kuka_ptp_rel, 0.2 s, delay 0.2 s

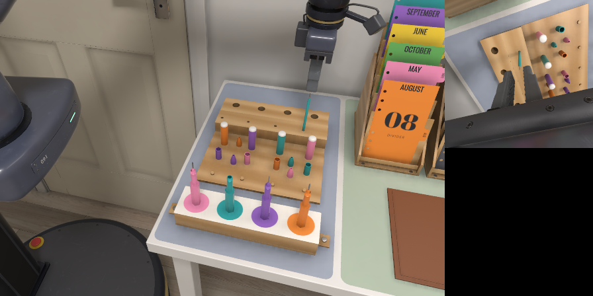R joints -17 62 47 0 71 26, 649 176 151, -1 0 -100, -17 -99 0, 17. Torso joints 545. Base. Camera 535 -436 537, -8 72 -69, 100 10 -2

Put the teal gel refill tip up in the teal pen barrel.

PTP_REL {A1 0.10, A2 -0.06, A3 0.14, A4 0.00, A5 -0.08, A6 -0.10}
